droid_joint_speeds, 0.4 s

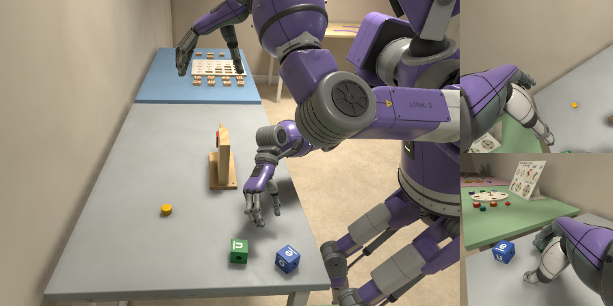R joints 38 15 -32 109 49 -66 6, 405 71 74, -25 47 -85, 77 63 13, 57, tips 15 11 124, 24 83 126, 7 82 125, -10 40 66. L joints 117 13 -49 90 50 -115 54, 555 23 451, 0 0 -100, -100 0 0, 96, tips 15 12 123, 21 -106 124, 4 -106 125, -13 -107 122. Torso joints 429. Base. Camera 568 675 655, -8 -84 -53, -100 7 4

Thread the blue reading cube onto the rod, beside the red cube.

[0.22, -0.02, -0.43, -0.32, 0.18, 0.33, 0.56, 0.41, 0.000, 0.000, 0.000, 0.000, 0.000, 0.000, 0.000, 0.000, 0.000, 0.000, 0.000, 0.000, 0.00, 0.00, 0.00, 0.00, 0.00, 0.00, 0.00, 0.00, 0.000, 0.000, 0.000, 0.000, 0.000, 0.000, 0.000, 0.000, 0.000, 0.000, 0.000, 0.000, -0.001, 0.000, 0.000, 0.000]
